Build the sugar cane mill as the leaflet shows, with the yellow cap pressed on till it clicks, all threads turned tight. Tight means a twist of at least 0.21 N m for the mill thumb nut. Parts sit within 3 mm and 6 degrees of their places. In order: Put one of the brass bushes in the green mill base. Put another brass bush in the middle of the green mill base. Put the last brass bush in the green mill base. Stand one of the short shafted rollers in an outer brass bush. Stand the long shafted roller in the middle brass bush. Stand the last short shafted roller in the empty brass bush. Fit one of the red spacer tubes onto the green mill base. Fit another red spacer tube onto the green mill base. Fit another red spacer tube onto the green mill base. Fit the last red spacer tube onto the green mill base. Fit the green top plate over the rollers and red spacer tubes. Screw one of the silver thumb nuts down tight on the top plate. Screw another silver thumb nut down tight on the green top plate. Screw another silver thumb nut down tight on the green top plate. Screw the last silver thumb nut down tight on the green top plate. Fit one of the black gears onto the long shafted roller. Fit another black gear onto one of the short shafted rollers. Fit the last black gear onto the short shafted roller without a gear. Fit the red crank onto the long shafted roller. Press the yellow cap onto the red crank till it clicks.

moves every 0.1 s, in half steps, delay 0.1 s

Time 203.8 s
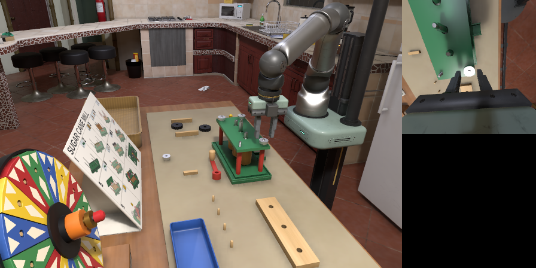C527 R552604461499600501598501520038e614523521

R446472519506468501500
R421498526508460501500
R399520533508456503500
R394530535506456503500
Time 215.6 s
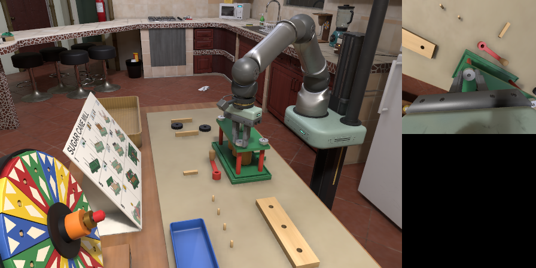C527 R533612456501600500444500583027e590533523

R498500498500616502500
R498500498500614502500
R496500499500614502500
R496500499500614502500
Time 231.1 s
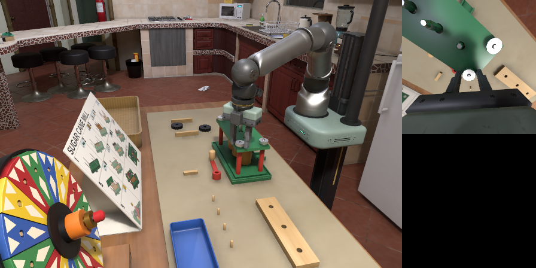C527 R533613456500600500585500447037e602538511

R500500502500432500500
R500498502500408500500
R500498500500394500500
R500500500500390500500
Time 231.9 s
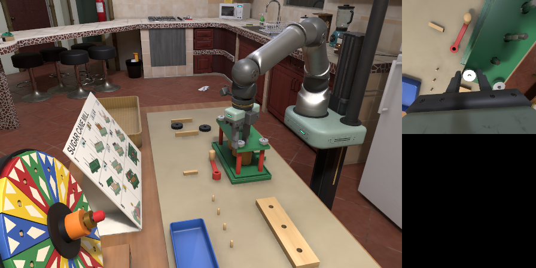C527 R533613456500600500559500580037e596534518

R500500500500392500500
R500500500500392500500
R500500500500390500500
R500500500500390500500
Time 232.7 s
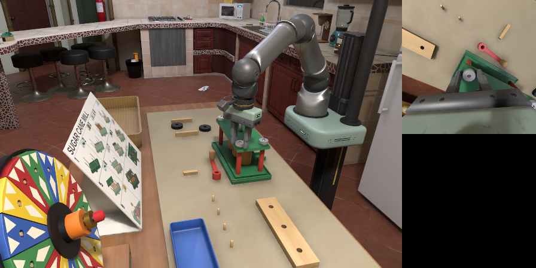C527 R533613456500600500414499552037e587533525

R500500502500390498500
R500500500500390500500
R500500500500392500500
R500500500500392500500
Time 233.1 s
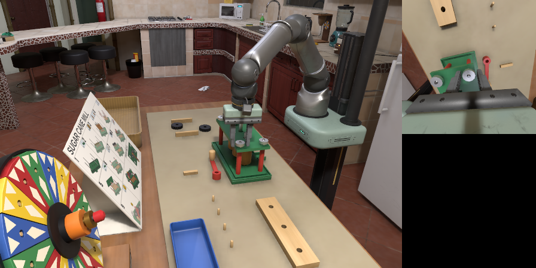C527 R533613456500600500404500471037e584533527

R500500500500398500500
R500500500500410500500
R500500500500438500494
R500500500500472500500
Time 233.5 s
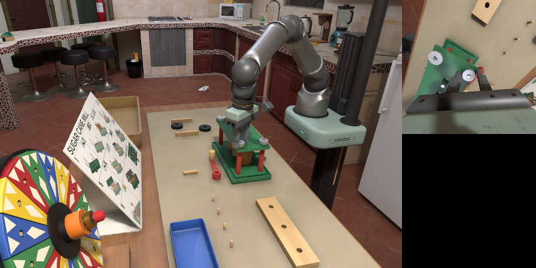C527 R533613456500600500441500419035e580534530

hold
R500500500500500500494
hold
R500500498500502500494
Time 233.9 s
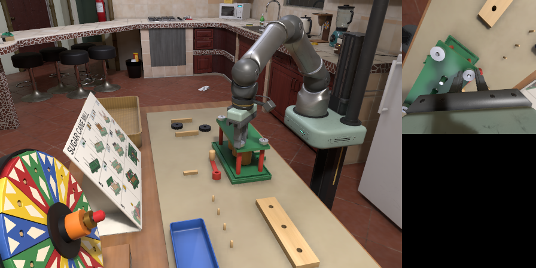C527 R533613456500600500444500417027e580534530

hold
hold
R500500500500514500500
R500500500500540500500
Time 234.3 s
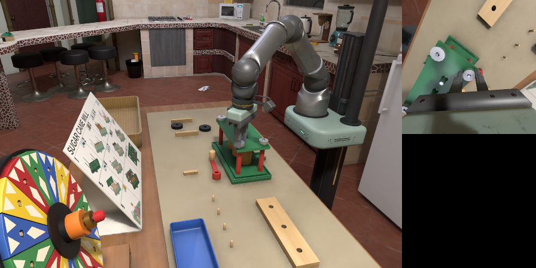C527 R533613456500600500440500420027e580534530

R500500498500566500500
R500500498500588500500
R500500498500602500500
R500500498500606500500
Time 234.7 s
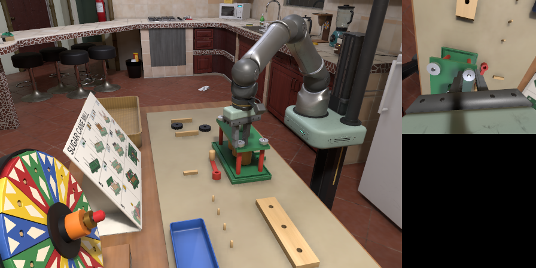C527 R533613456500600500405500470027e583533528

R500500498500604500500
R500500498500604502500
R498500498500606502500
R498500498500606502500
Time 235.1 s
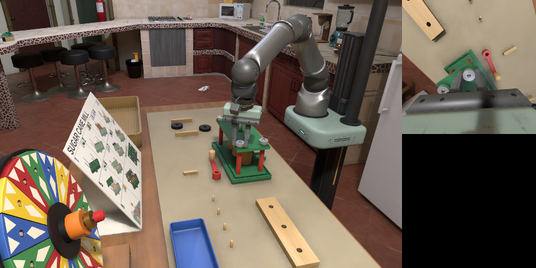C527 R533613456500600500412500547027e587533525

R498500498500604502500
R498500498500604502500
R498500498500604502500
R498500498500604502500
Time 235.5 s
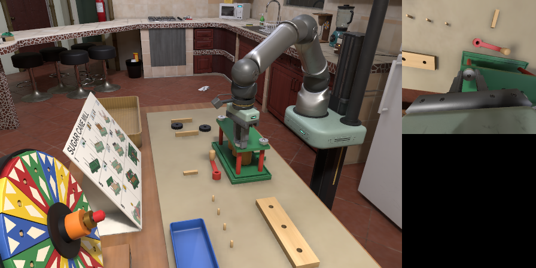C527 R533613456500600500471500596027e591533522

R498500498500606502500
R498500498500606502500
R498500498500604502500e524508479
R498500498500604500500
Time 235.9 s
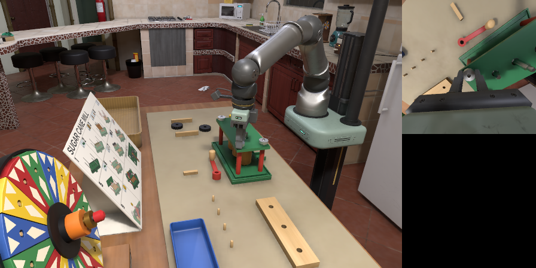C527 R533613456500600500549500587027e595534518

R500500500500604500500
R500500500500606500500
R500500500502600500500
R498500500502588500500
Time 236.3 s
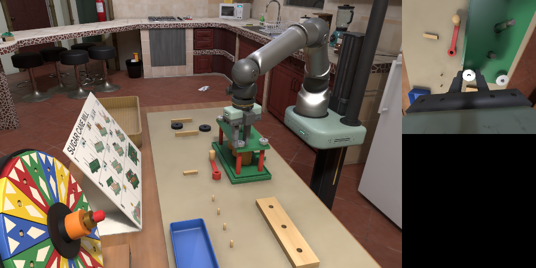C527 R533613456500600500595500530030e598536515

R500500498500564502494
R500500500500530502500
R498500500500508500500
R500500500500502500504
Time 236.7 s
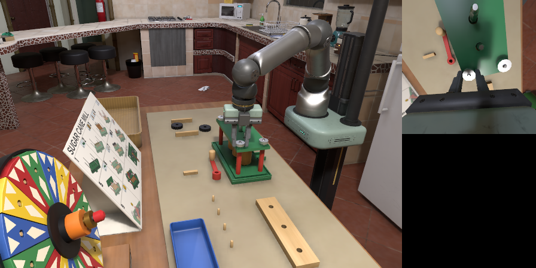C527 R533613456500600500600500501028e600536514

R500500500500500500500
hold
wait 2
R500500500500514500500
R500500500500530500500
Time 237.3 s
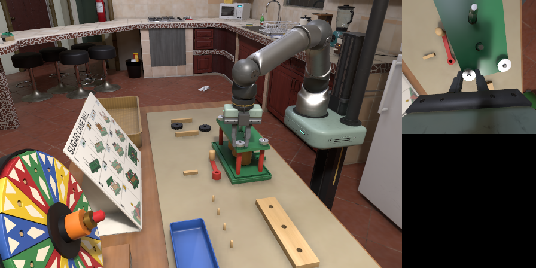C527 R533613456500600500600500497028e600536513

R500500500500538500500
R500500500500536500504
R500500502500526500500
hold
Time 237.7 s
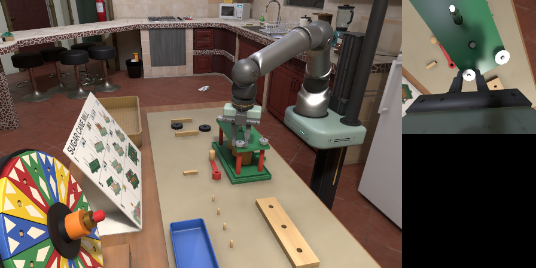C527 R533613456500600500597500474028e601537513

R500500500
hold
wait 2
R500500500500502500510
hold
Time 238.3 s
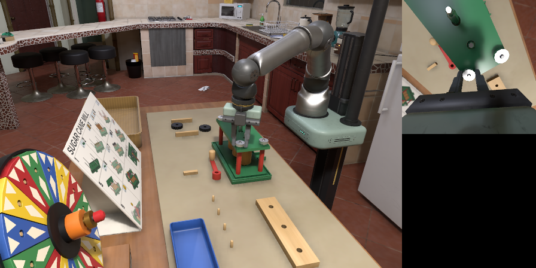C527 R533613456500600500596500473038e601537513

hold
hold
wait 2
R500472500
R500442502
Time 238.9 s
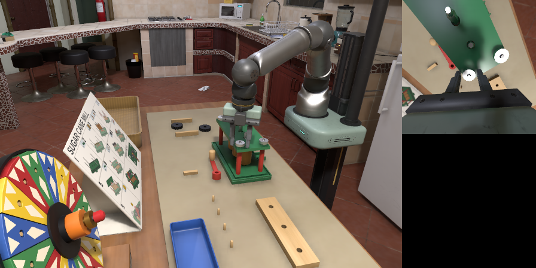C527 R533611456500600500596500472038e601536513

R497424508
R493426521500500500505
R483448555
R475476588500500500504
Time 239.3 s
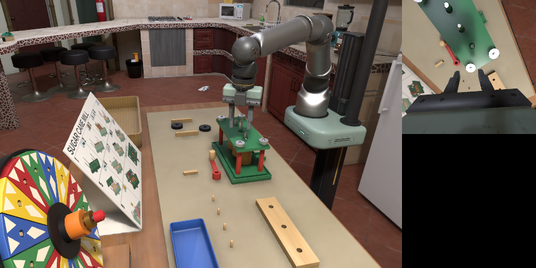C527 R531596462500600500596500472043e601530518

R469502609
R468518617500500500505
R466524619e501466540
R466524619500500500505
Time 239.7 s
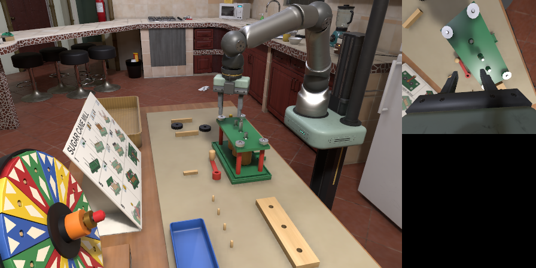C527 R524599487500600499596500472052e602521529

R466524617
R466524619502500500504
R466524619
R466524619500500500505
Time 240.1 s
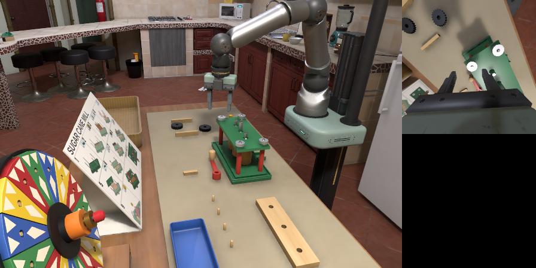C527 R517604513500600500596500472061e599517537

R466524619
R468526617500500500504
R468536613
R471552604
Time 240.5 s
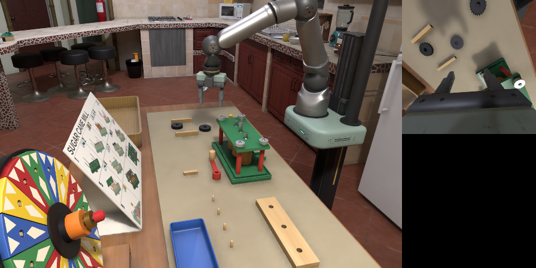C527 R509611539500600499596500473070e592516545

R478578579
R484596552
R493586525
R499562508500500500503
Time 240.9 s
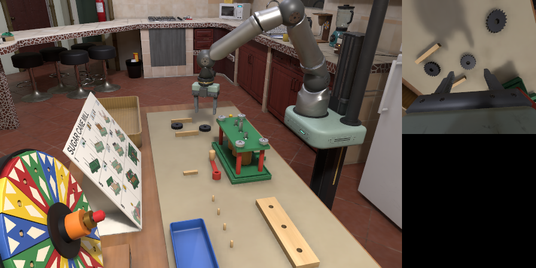C527 R506629552500600499596499473070e582522546

R500532500
R500512498
hold
hold
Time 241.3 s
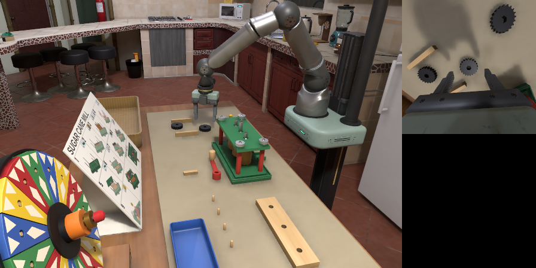C527 R506633552500600499596500473073e580524545

hold
R498520500
R498542500
R500550500
R502544500500502502483
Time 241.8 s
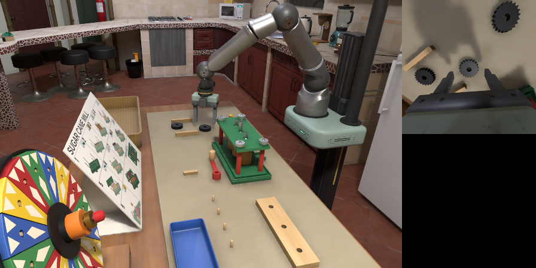C527 R506639552500600500596500473073e577527544

R500528500
R498512500
hold
R500500500
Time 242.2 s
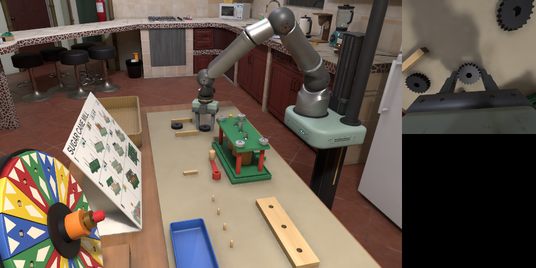C527 R506644552500600500596500472056e575529544

R500498500500500500460
R500498500500500500460
R500500500500500500490
R500500500500500500490
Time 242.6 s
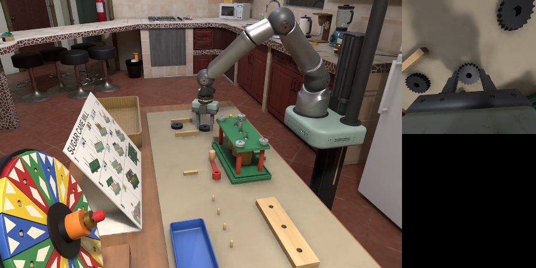C527 R506644552500600500596500472049e575529544

R500498500500500500490
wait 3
R500470500500496500500
R502440498500492500500
R511418478500488500500
R521410455502484500500
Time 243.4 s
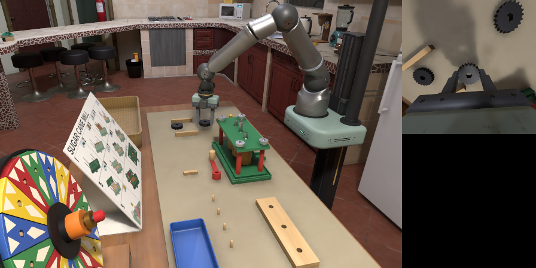C527 R507633550500600499597500477049e581523545

R532412432502480500500
R540420414500478498500
R543426406500478498500
R543428404500478500500
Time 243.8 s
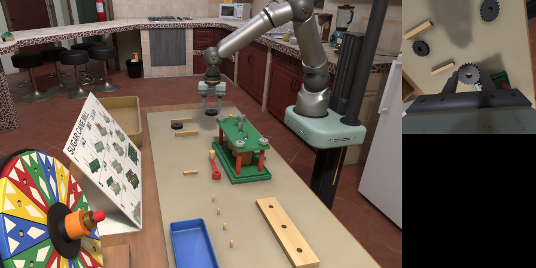C527 R515615532500600500600500493049e594515544

R543428404500478500500
R543428404500476500500
R545428404500476500500e537490489
R545428404498478498500e533496488
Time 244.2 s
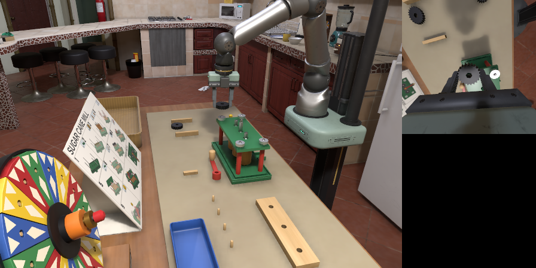C527 R524599511499600500599500511049e604512543

R545430404498478498500
R543434408500478500500
R540450412500478500500
R533476423500478500500
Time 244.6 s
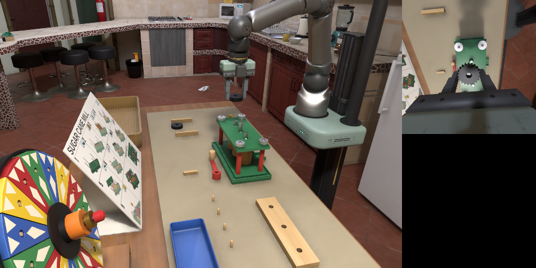C527 R534585491500600500596500528049e608512540

R520518451500482500500
R511554476500486500500
R505566493498490500500
R502558498498494500500
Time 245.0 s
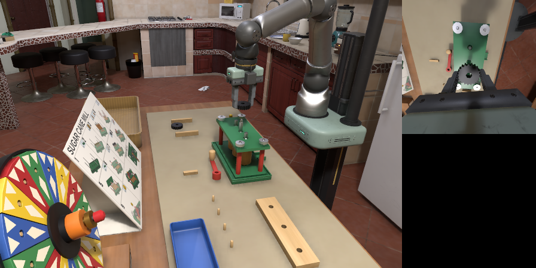C527 R537594483500600500592500539049e608515536

R500532500
R498510500
hold
hold
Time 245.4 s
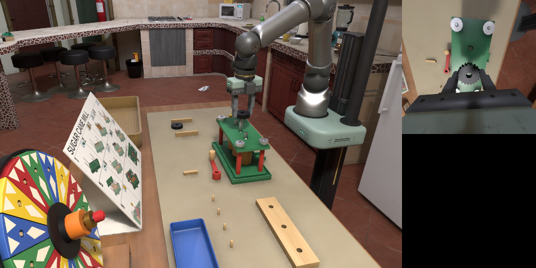C527 R537599483500600499592501539049e607515535

hold
R500506500500496500500
R500514498500492500500
R500520498
R500520500500498500500
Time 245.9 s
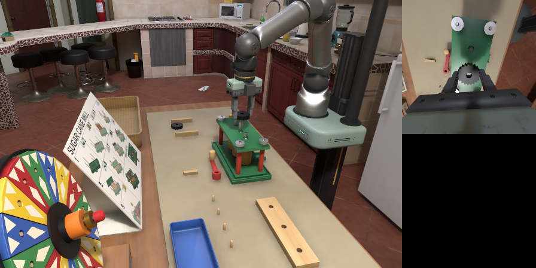C527 R537601483500600499590500543049e607516534

R500518500
R500516500
R500510500
hold
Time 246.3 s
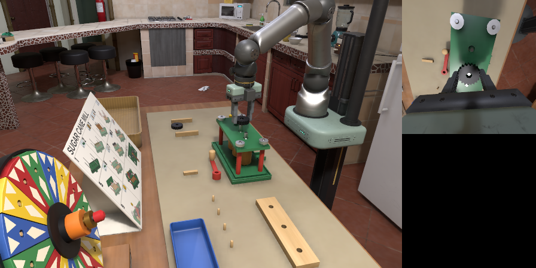C527 R537605483500600499590500543049e606517533

hold
R500516500
R500532500
R500536500
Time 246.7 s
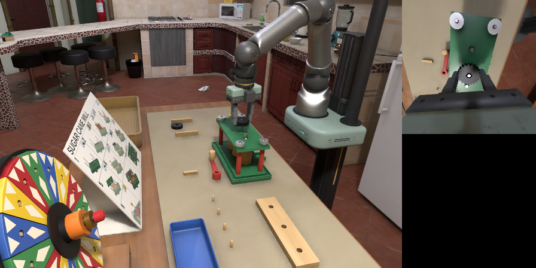C527 R537608483500600500590500543049e606517532

R500530500500500500513
R500518500
hold
hold
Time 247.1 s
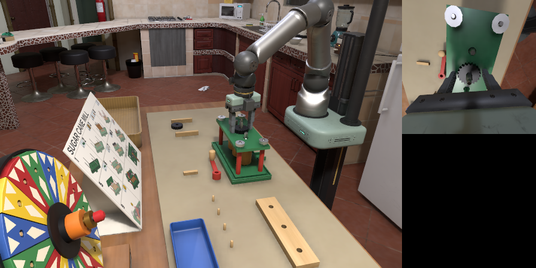C527 R537613483500600500590500543062e605519531

hold
hold
R500474500
R500446502
R499434510
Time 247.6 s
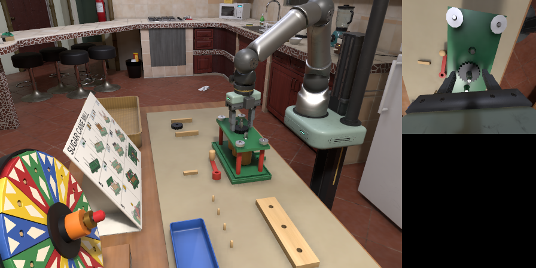C527 R537607483500600499590500543062e606517533

R499440522
R498466551
R498494581500500500503
R496518601
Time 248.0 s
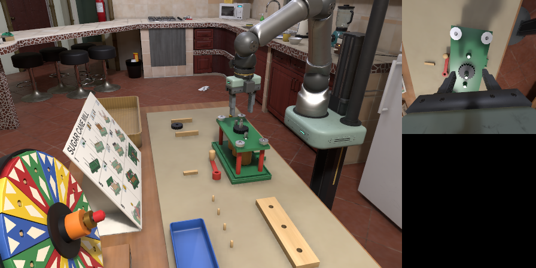C527 R536600494500600499590501543065e608512541

R498534611
R496540613
R496540613
R498540611502500500500
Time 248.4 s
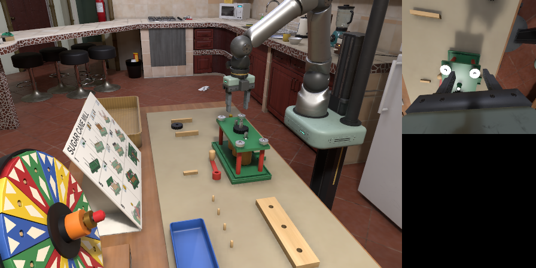C527 R536608519500600499590501543065e609507552

R498540611502500500504
R496540613e493494523
R496542613
R498542611
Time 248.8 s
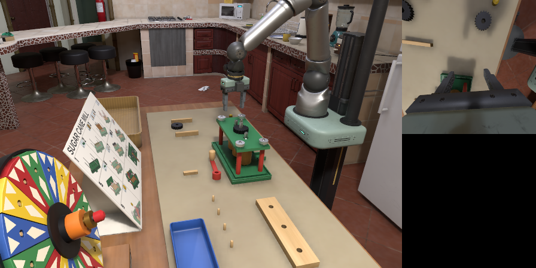C527 R535617544500600500590500543069e607506558

R498542611
R497546607
R496550597500500500503
R498550569
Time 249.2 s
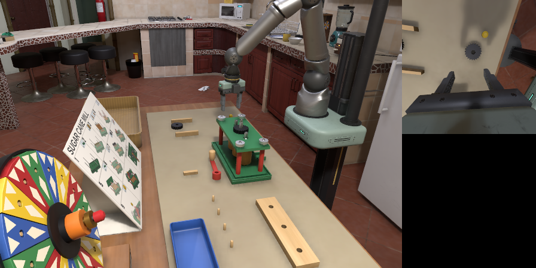C527 R535627567500600499590500543072e601507562

R499542538502500500500
R500524516
R500508504
hold
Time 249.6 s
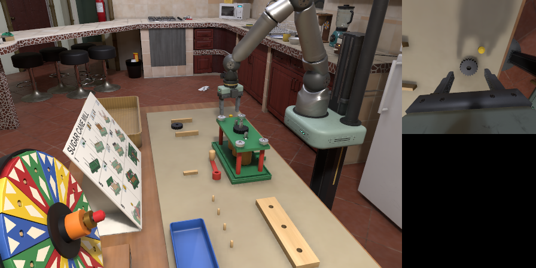C527 R535633573500600500590500543072e596509562

hold
hold
hold
R498522498
R500544498
